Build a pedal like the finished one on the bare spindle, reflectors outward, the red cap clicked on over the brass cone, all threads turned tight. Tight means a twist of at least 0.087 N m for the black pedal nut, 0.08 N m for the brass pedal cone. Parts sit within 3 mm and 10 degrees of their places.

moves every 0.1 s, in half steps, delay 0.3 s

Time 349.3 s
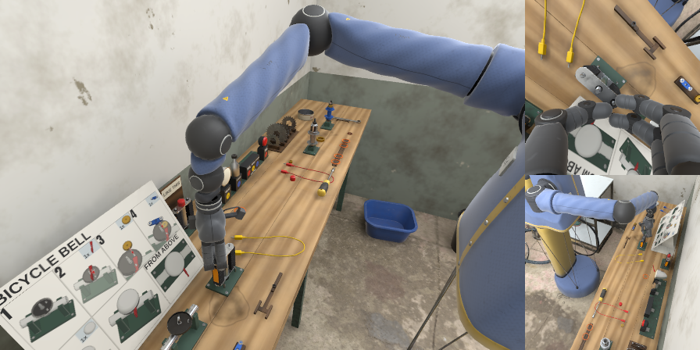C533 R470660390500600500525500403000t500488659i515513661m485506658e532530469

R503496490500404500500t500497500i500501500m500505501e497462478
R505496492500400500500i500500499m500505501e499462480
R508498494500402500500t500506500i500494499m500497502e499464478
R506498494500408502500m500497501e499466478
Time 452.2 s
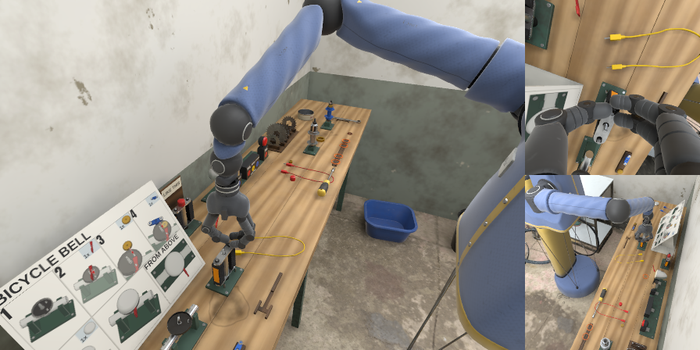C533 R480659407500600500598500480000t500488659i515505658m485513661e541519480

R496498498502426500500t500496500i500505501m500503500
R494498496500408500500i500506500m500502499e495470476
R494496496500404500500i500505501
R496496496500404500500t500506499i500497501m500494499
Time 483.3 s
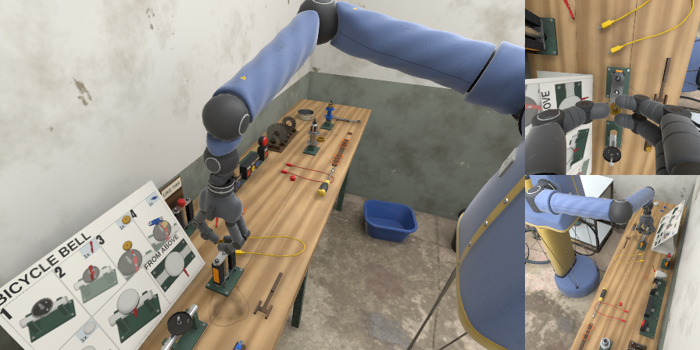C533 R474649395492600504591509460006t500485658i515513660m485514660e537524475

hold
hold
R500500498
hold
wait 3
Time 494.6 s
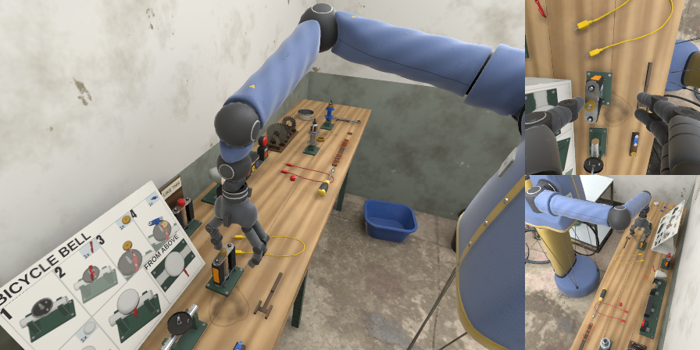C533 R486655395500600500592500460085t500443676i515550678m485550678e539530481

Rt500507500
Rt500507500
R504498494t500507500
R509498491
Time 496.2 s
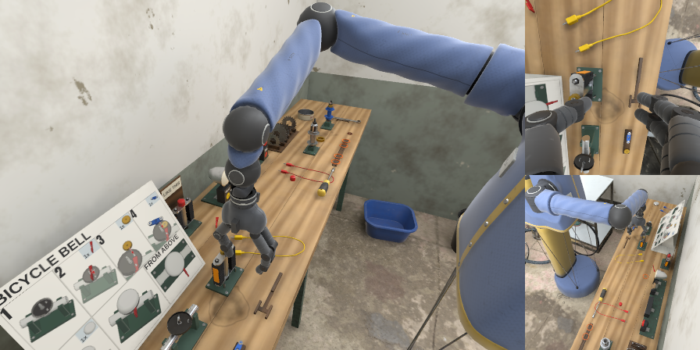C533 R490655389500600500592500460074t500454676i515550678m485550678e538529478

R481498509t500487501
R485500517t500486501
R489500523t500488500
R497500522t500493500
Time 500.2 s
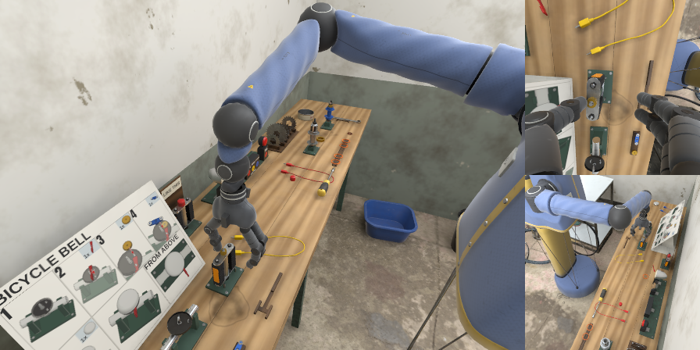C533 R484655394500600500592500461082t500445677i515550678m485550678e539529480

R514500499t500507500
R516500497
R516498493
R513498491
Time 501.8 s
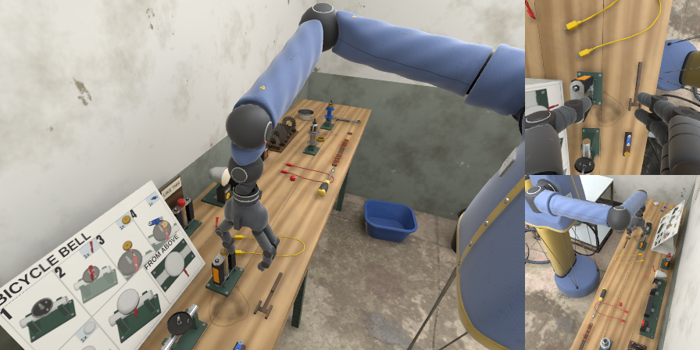C533 R492655393500600500591500460075t500453676i515550678m485550678e539530481

R489498489
R489498491t500491500
R488498493t500490500
R486498495t500488500
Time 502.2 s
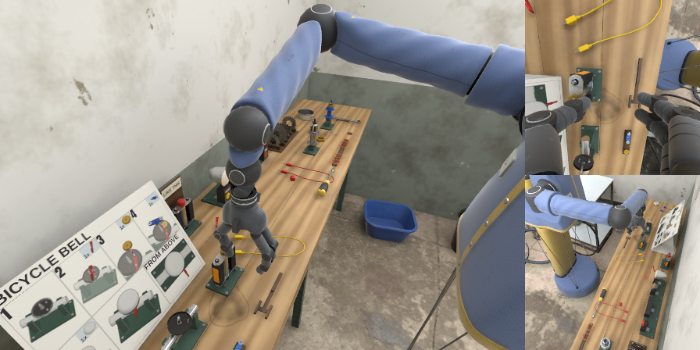C533 R491655390500600500592500460075t500452677i515550678m485550678e538530479

R484498495t500486501
R482498499t500484501
R482498501t500481501
R482498503t500478501
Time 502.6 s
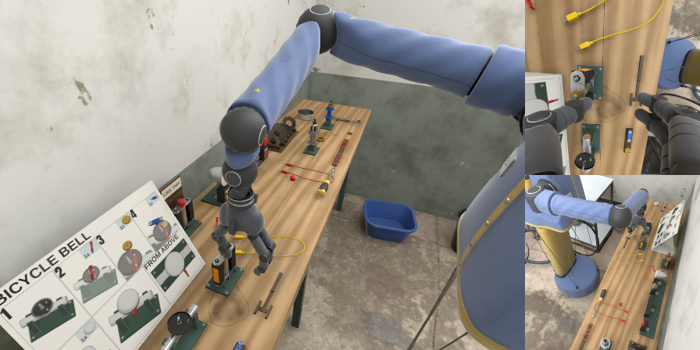C533 R489655389501600500592499460073t500455676i515550678m485550678e537530478

R480498505t500475500
R500498494t500471500
Rt500468500
Rt500469499
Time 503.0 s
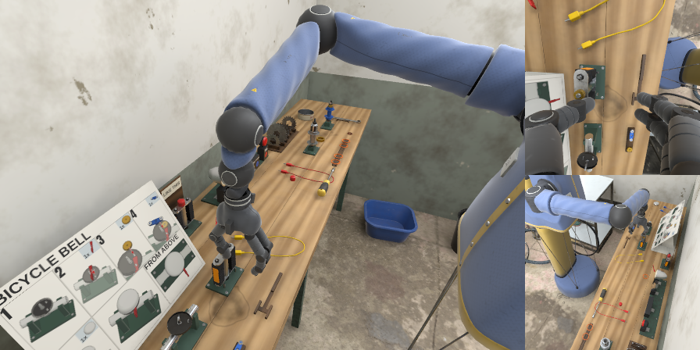C533 R488655389501600500591499460068t500460676i515550678m485550678e537531477

Rt500476498
Rt500488499
Rt500511501
R502494494t500519502
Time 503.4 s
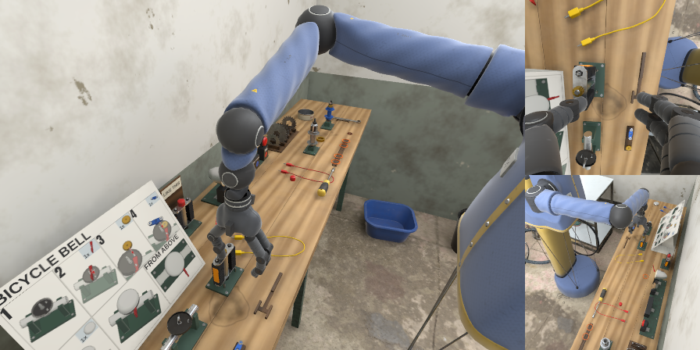C533 R488655387500600500592499460082t500446676i515550678m485550678e536531477

R500484492t500519502e500478492
R500478492t500504500i500494496m500494496e501468492
R498478496500498500500i500488487m500488487
R494482500500496500500i500488486m500488486
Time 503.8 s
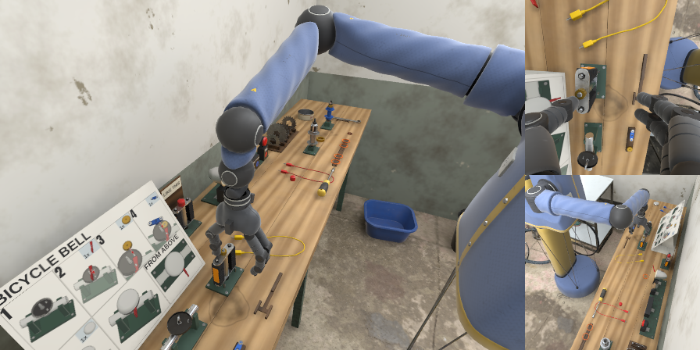C533 R487655389500600500592500460096t500432676i515550678m485550678e537530477

R488488507500494500500i500488486m500488486
R485496511500490500500t500499500i500489492m500489492
R485498511500490500500i500489496m500489496
R485496511502490500500i500491499m500491499
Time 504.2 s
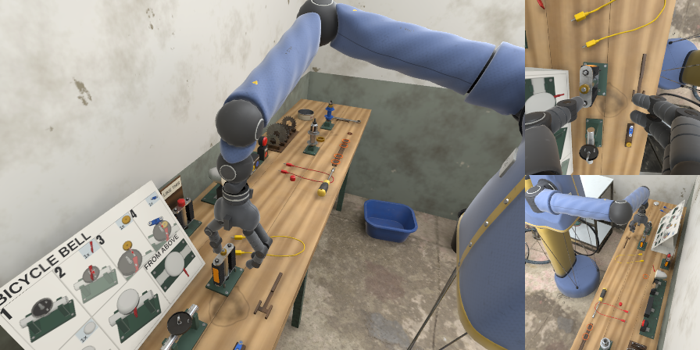C533 R486651388500600500592500462077t500440676i515539668m485539668e537525476

R485496511502490500500t500503500i500500499m500500499
R487498509500490500500t500511500i500499498m500499498
R485498511500492502500t500500501i500495500m500495500
R485496513500492502500t500500501i500495500m500496500
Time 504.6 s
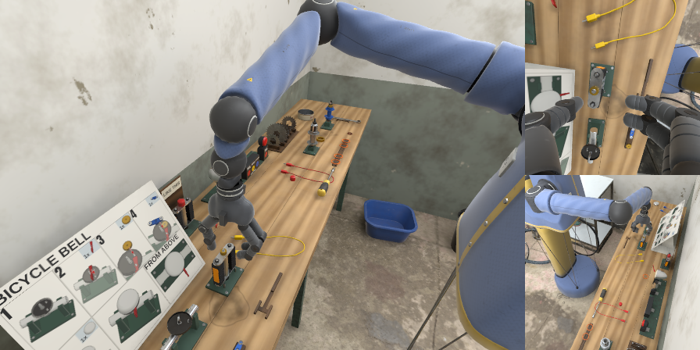C533 R483650391500600500595500468066t500439676i515528660m485528660e537524476

R485496513500490500500t500495500i500496501m500496501
R485498511500490500500t500495499i500497500m500497500
R484500507500490500500t500494499
R488502507500492500500t500494500
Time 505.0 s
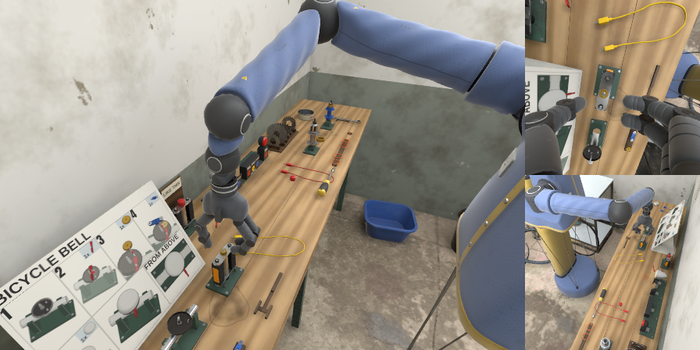C533 R479650394500600500597500476058t500443677i515523660m485523660e538523476

R494506502t500494502i500496498m500497498
R498512500t500507503i500492496m500492496
R500516498t500520502i500488494m500488494
R500516498e496508496
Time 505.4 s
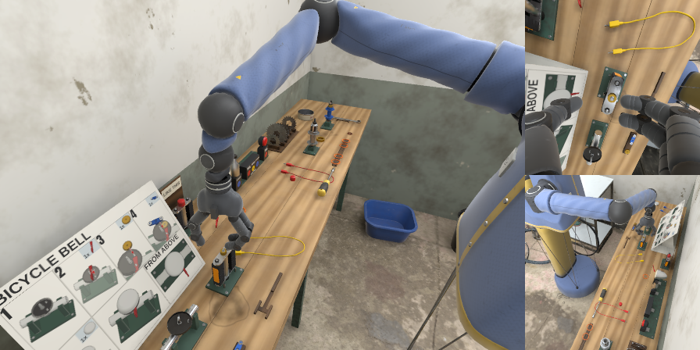C533 R476650397500600500598499482060t500438676i515521660m485521660e538523476

R500514498i500495498m500495498
R502514498
R502516498
R500516498
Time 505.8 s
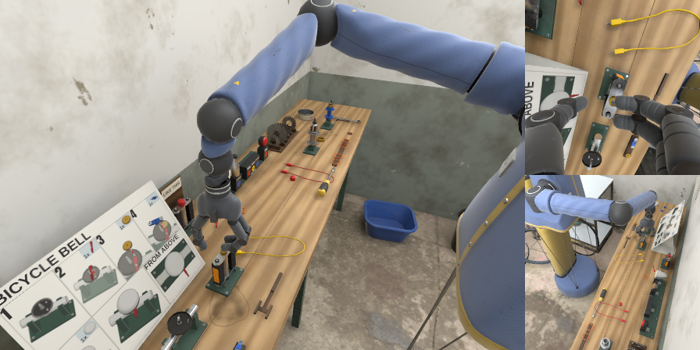C533 R475654397500600500599499483038t500450679i515510655m485510655e537525476

R500514496
R502512496
hold
hold
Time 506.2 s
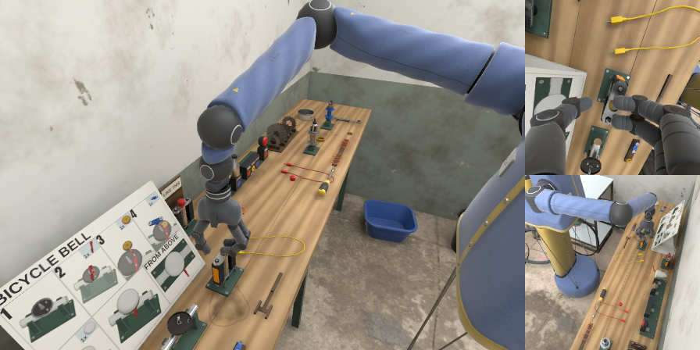C533 R475658398500600500599499483032t500455679i515509654m485509654e537527476

hold
Ri500501501m500501501
Rt500495500i500511509m500511509
Rt500486500i500529518m500529518
Rt500483498i500547522m500544522
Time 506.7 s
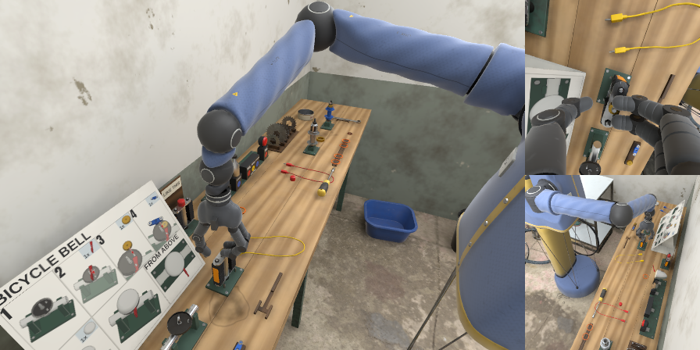C533 R475660398500600500599500483032t500455679i515509654m485509654e536528476

Ri500540515m500539515
Rt500491499i500542512
Ri500536506m500513501
R500502498500500502500t500500499i500512501
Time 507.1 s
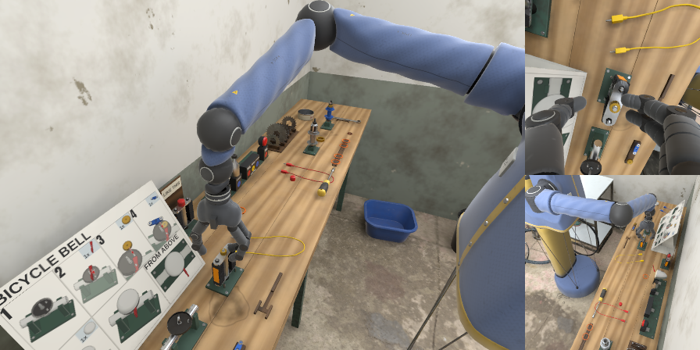C533 R475658398500600500599500483069t500441678i515525668m485541675e536528476

Ri500501500
hold
Ri500497500
hold
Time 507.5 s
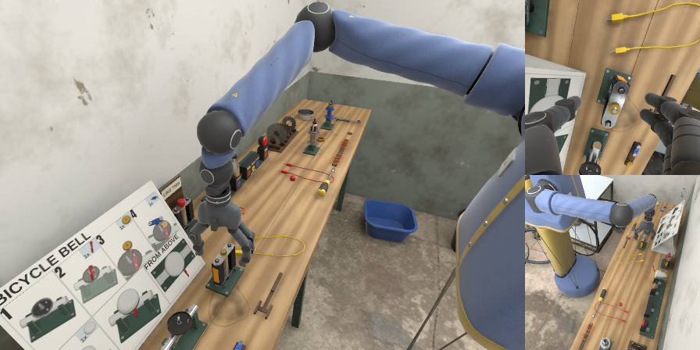C533 R475660398500600500599500483103t500436677i515564678m485560678e536529476

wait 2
Rt500504500i500495500m500495500
Rt500511500i500488500m500488500
Ri500488500m500488500
Rt500509500i500488498m500488497
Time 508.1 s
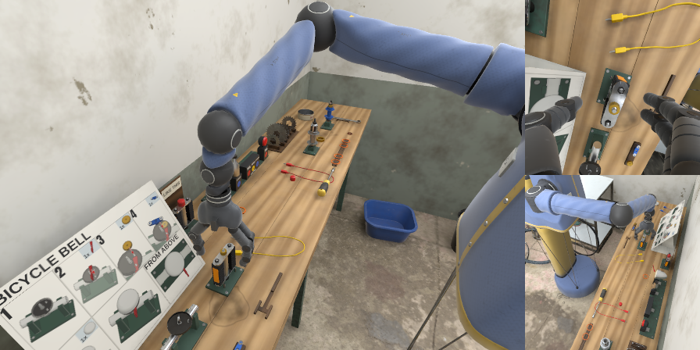C533 R475660398500600500599500483101t500438677i515561678m485560678e536528476

Rt500505500i500488491m500488490
Rt500506497i500488487m500487485
Rt500510490i500488485m500488486
Rt500512485i500489490m500489491
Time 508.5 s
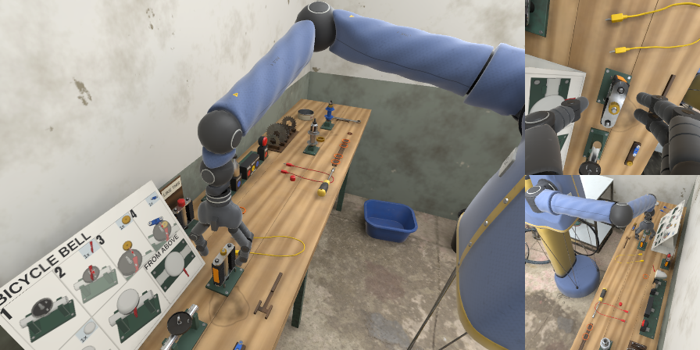C533 R475660398500600500599500483079t500448677i515549678m485549677e536528476

Rt500511485i500490495m500490496
Rt500509490i500491498m500491498
Rt500506495
Rt500505499i500494500m500495500
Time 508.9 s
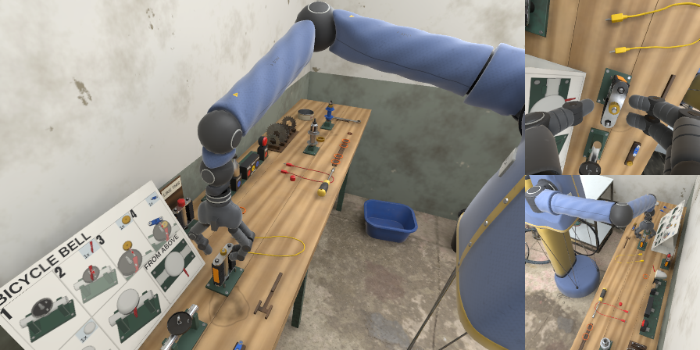C533 R475660398500600500599500483048t500461666i515532661m485531661e536528476

Rt500504500i500495500m500495500
Rt500505500i500495500
Rt500505500
Rt500506500
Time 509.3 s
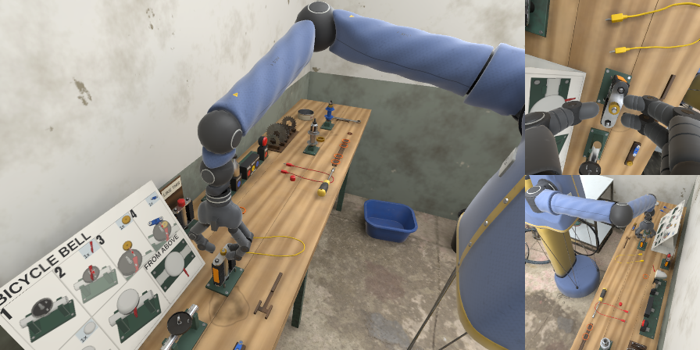C533 R475660398500600500599500483033t500469658i515525660m485524660e536528476

hold
Rt500499500
Rt500502499i500498499m500497499
Rt500502500i500501500m500499500
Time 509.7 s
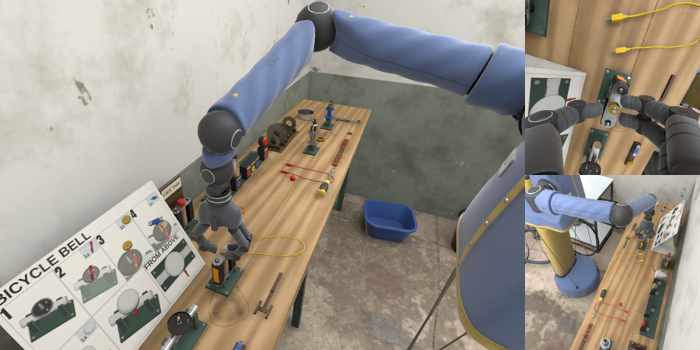C533 R475660398500600500599500483023t500475658i515520660m485520660e536528476

Rt500504499i500498499m500498499
Rt500502500i500501500m500501500
hold
Rt500500501
hold
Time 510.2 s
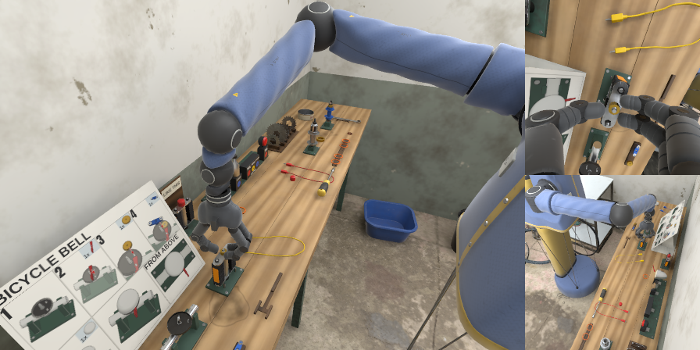C533 R475660398500600500599500483019t500478658i515520660m485519660e536528476

Rt500505500i500495500m500496500
R502496498500498500500t500505500
R502496498500496500500t500505500
Rt500504500i500495500m500496500
R500500496500502500500t500498500i500495500m500496500
R500502496500506500500t500498500m500496500
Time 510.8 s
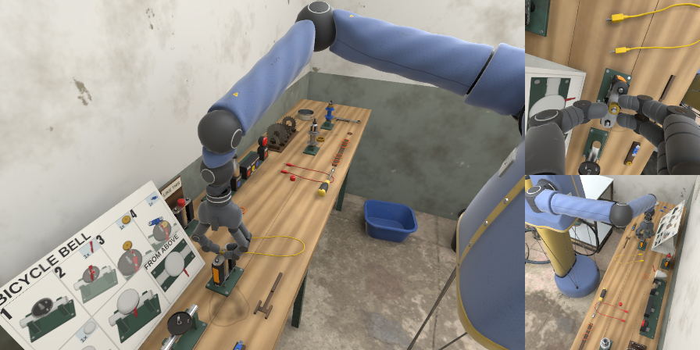C533 R475660398500600500599500484011t500482658i515516660m485517660e536528476

R502502498502508500500i500501500m500496500
R502502498502518500500i500501500m500496500
R500502498500528500500m500496500
R500502498500532500500m500495500
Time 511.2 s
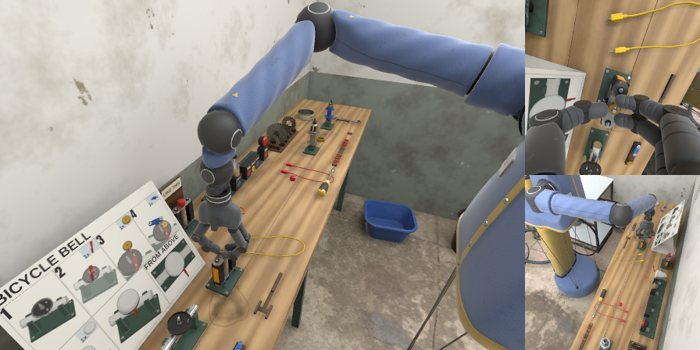C533 R475660398500600500598500482008t500482659i515512660m485513660e536529476

R500502500500534500500t500504498i500498499m500498499
R500502500500532500500t500510495i500493497m500494496
R500502500500526500500t500516491i500489494m500489493
R502500498500516500500t500516491i500489494m500487493
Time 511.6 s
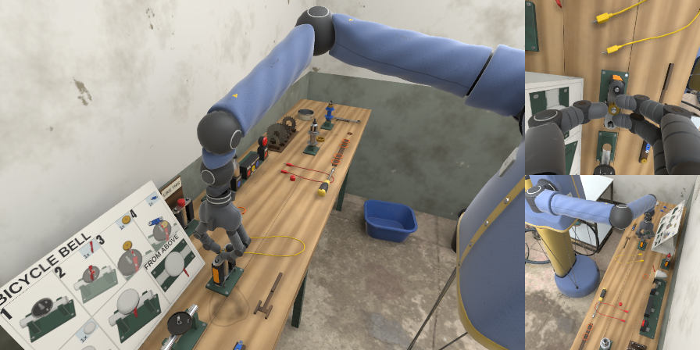C533 R475660397500600500593500462007t500482659i515513659m485510660e536531477

R502500498t500516491i500488494
hold
hold
R504498498500498500500m500491495
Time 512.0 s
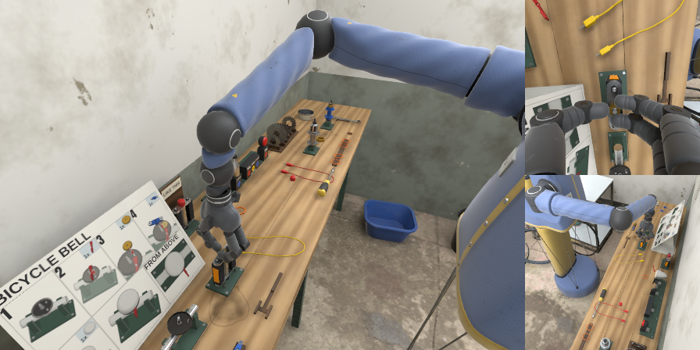C533 R475661398500600500585500448003t500484658i515512659m485508658e537534478

R504494498500496500500t500510494i500493496m500497498
R502494498500496498500t500501498i500502499m500507501
Rt500495499i500508500m500513502
R504494498500498500500t500493500i500509500m500513502
R504496498t500493502i500508501m500512503
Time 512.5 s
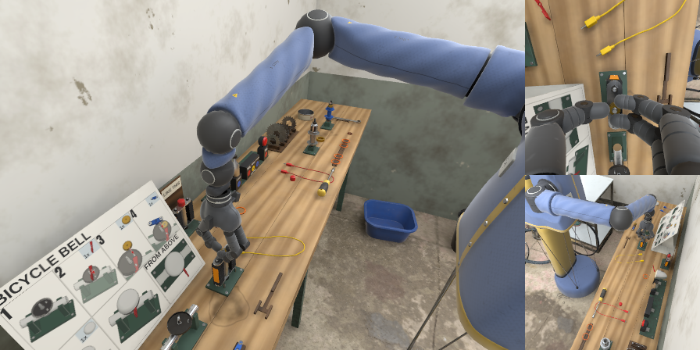C533 R475660398499600500586501449003t500484659i515512660m485507658e537533478

Rt500497501i500504501m500505501
Ri500501500m500501500
R500494496t500498500i500502500m500502500
R500470496e504482502
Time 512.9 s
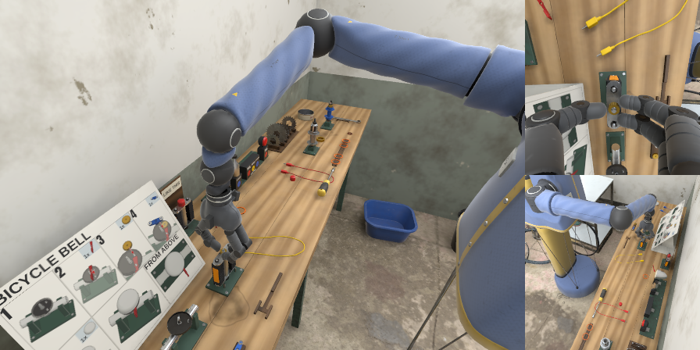C533 R475660398500600500587500451019t500479658i515520660m485520660e537533478

R504444502t500496500i500503500m500503500e510462505
R516432529t500496500i500504500m500503500e528456530
R530436560500502500500i500503500e546462557
R542460590e561474578
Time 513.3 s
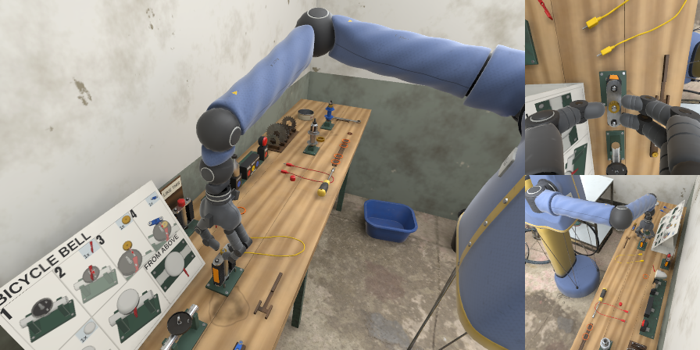C533 R475657398500600500587500451023t500477659i515522660m485522660e537531477

R549486609500502500500e570490588
R551498615e576498589
R551500615502502500500e577498583
R553498615502502500500e583498581
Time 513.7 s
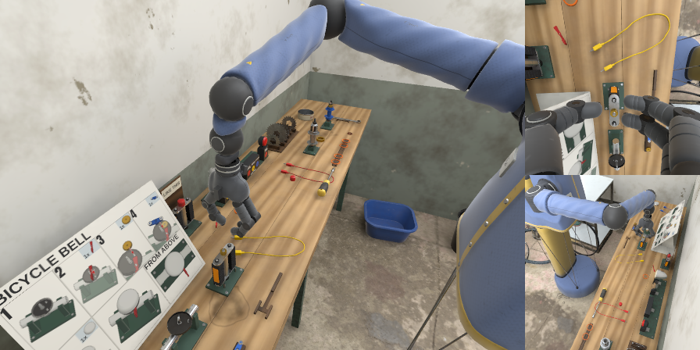C533 R481645411499600500587501450030t500473659i515526660m485525660e547522489

R553496613502502500500e587502579
R553498615e589502573
R551498617502502500500e592502568
R553498617e594504562
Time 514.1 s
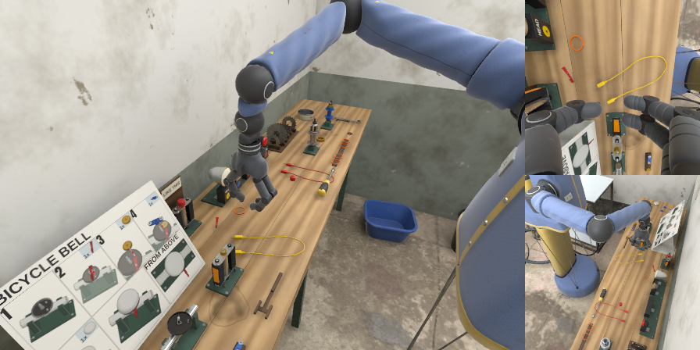C533 R493645437499600500586501449030t500473659i515526660m485525660e565520509

R553498615502502500500e596506558
R551496615e595506552
R551496615502502500500e597506548
R553498615e595510542
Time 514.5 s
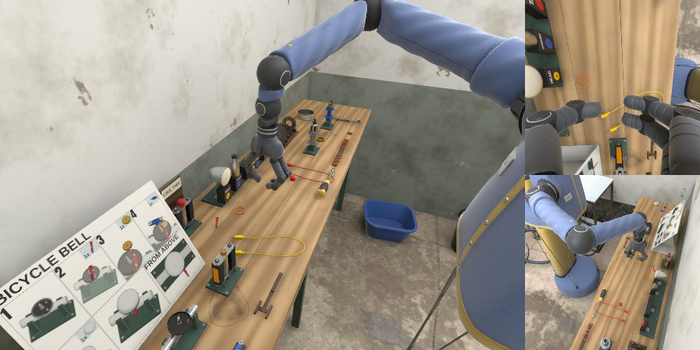C533 R505645464498600501585502448030t500473659i515526660m485525660e587520524

R553498615502502500500e592510536
R551496615e592510532
R551498615502502502500e590516528
R551508611502504502500e582518523
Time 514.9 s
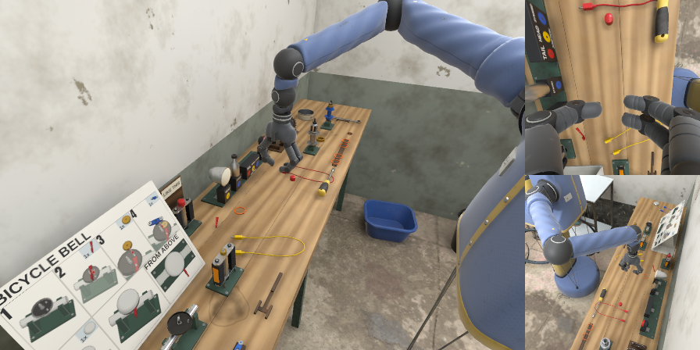C533 R516645490498600501585502447030t500473659i515526660m485525660e609521535

R549524603e565524518
R532554568e535538514
R516580535e502542508
R505580512
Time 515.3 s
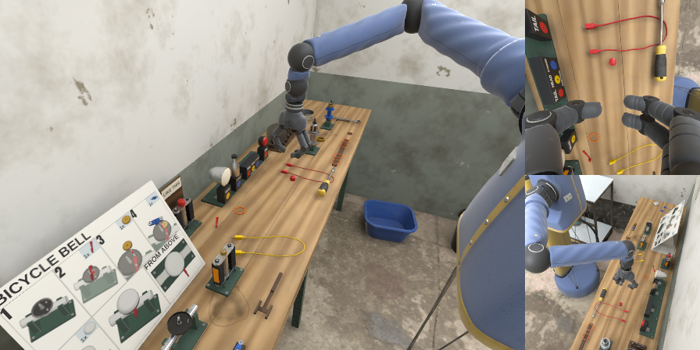C533 R526646513497600501584503446030t500473659i515526660m485525660e630524541

R500566500
R502548496
R504530496
R502512496
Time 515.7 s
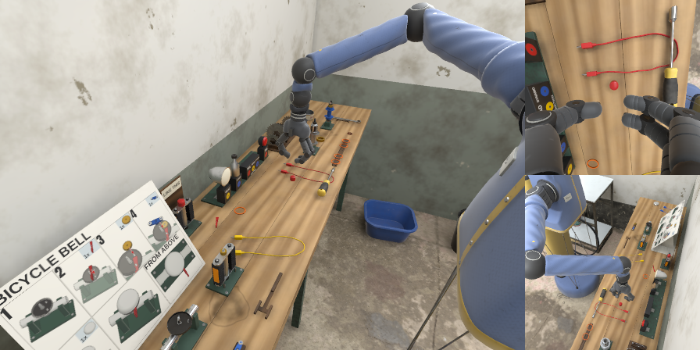C533 R533662527497600501584503445030t500473659i515526660m485525660e633532543

hold
hold
hold
hold
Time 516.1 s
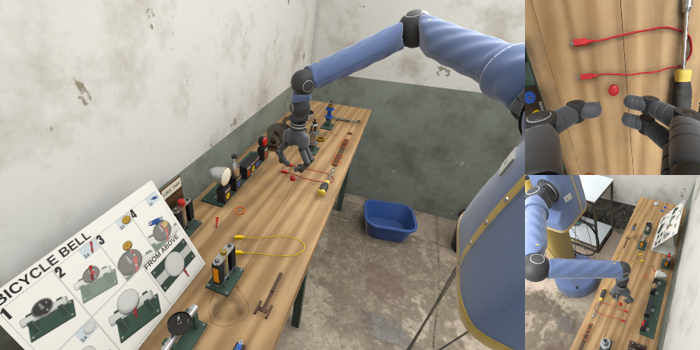C533 R533670527497600502584503445030t500473659i515526660m485525660e632536544

R502498498
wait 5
R500494496
hold
hold
R502498498
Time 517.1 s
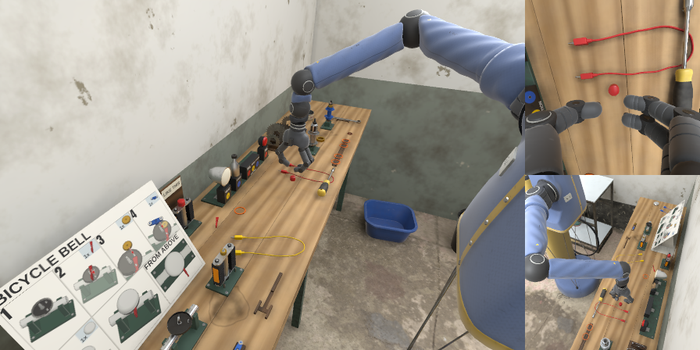C533 R533670527497600502584503445030t500473659i515526660m485525660e632536544

hold
R502500500
R504518504
R509540509
R509552511
R507550510e500548504
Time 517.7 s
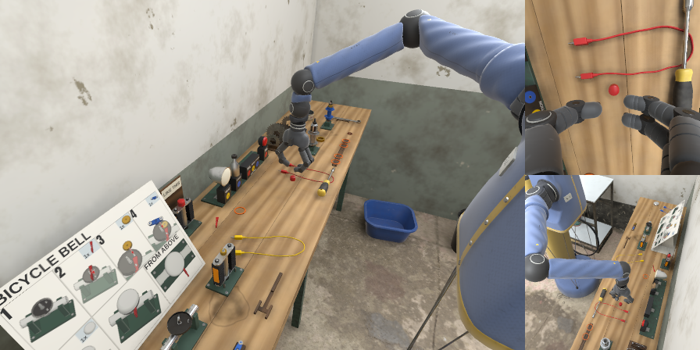C533 R533670527497600502584503445030t500473659i515526660m485525660e632536544

R504540504e502544504
R504528498
R502512496
hold
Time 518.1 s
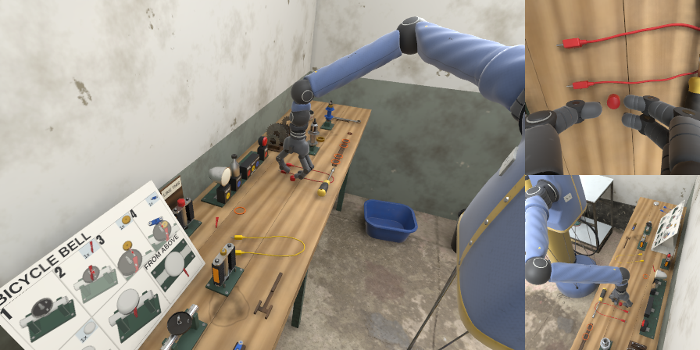C533 R534681530497600502584503445030t500473659i515526660m485525660e631543544

hold
hold
Rt500507500i500491500m500495500
Ri500490500
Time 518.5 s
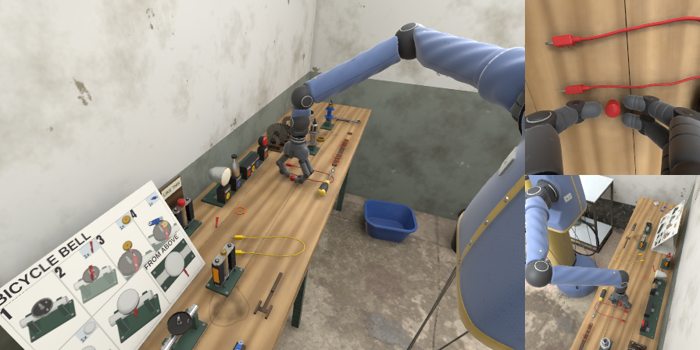C533 R535685530497600502584503445030t500473659i515526660m485525660e631546545

Ri500495500m500495500
Rt500503500i500495500m500495500
Rt500502500m500495500
Rt500502500m500495500
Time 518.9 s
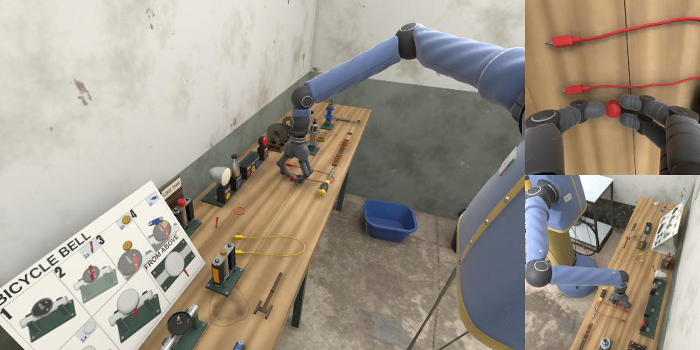C533 R535685530497600502584503445019t500478659i515518660m485522660e631546545

Rt500501498i500498498m500498498
Rt500507495i500494496m500494496
Rt500512492i500490494m500490494
hold
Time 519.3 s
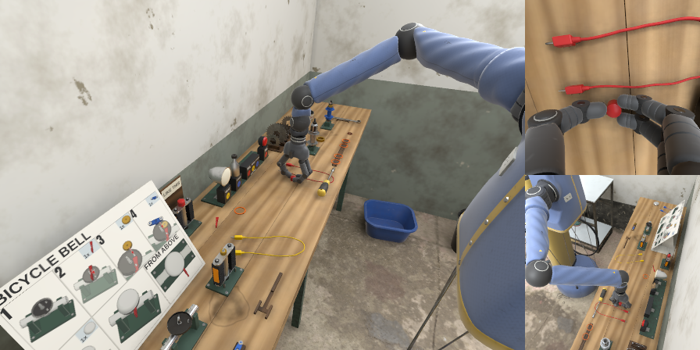C533 R535685530497600502584503445015t500480659i515516661m485518661e631546545

Rt500510495i500491496
Rt500507498i500494498m500492497
hold
Rt500506498
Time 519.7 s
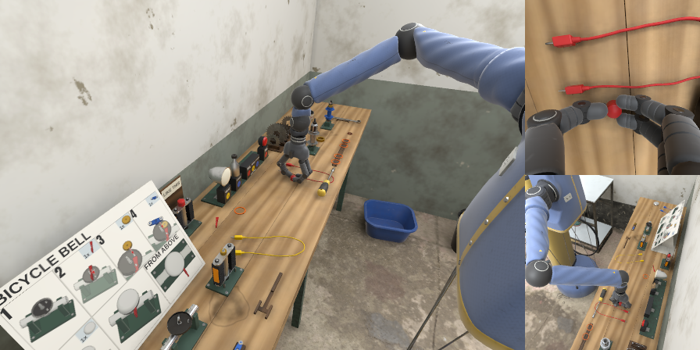C533 R535685530497600502584503445012t500482657i515514659m485518660e631546545

R500498498t500505498i500495498m500493497
R500484498t500504498i500496498
R500460498m500494497
R502428498
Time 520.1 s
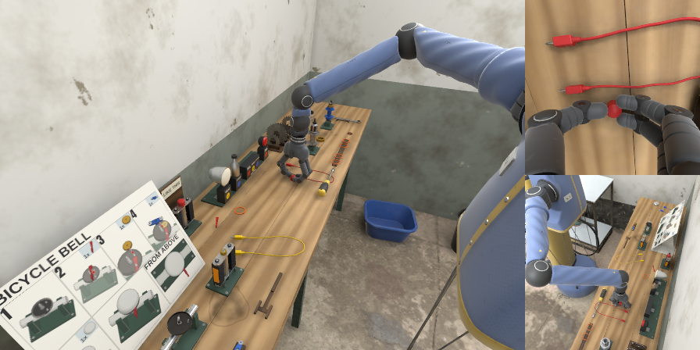C533 R535685530497600502584503445012t500482658i515514660m485518660e631546545

R502400496t500503499i500497499
R497386488e512454497
R492380474t500504498i500496498e502446494
R479396449t500505498
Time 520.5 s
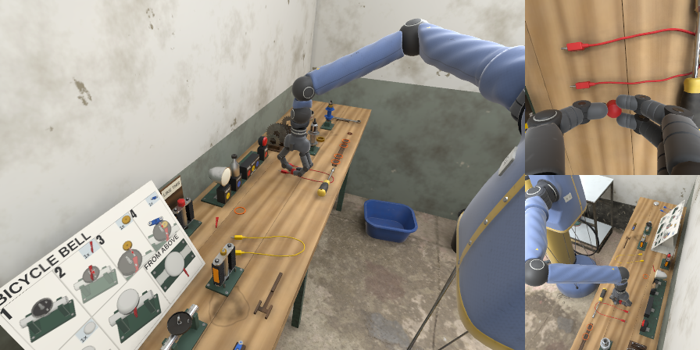C533 R535674530497600502584504445012t500481658i515514660m485518660e634543545

R465426418500498498500m500493497
R453458395500496496500
R449482383500494496500e410484478
R449496381t500503499m500495497e406490474
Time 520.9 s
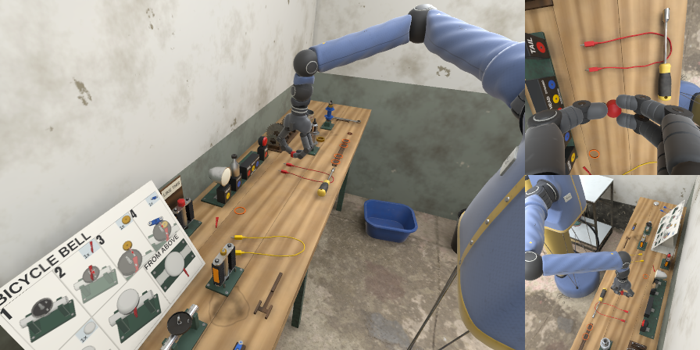C533 R531651522496600502584504445012t500481658i515514660m485517660e636532544

R450498381498496498500t500502499i500497498e408494472
R453498383498494500500e410496468
R453498383498496500500e410500464
R450498381498496500500i500498499m500496498e405504458
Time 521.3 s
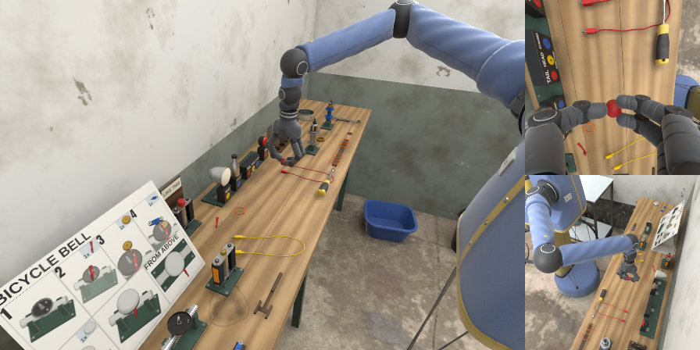C533 R521648501498600502585503448012t500481658i515514660m485517660e617527539

R449498381498494500500t500504499i500497499e405506454
R449496381e405506448
R451498383498496498500m500495497e406502442
R451498383
